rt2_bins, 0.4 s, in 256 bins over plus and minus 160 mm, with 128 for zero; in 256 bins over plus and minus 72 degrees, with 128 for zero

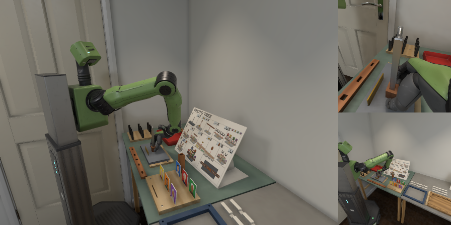R 315 -237 45, -41 19 -89, 40 92 1, 41, tips 15 19 124, 24 74 126, 7 75 125, -10 40 66. Base. Camera -294 -1044 558, 65 71 -28, 73 -68 -3

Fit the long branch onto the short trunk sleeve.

0 141 123 157 132 134 129 147 128 128 128 128 128 128 127 128 128 128 128 128 128 128 128
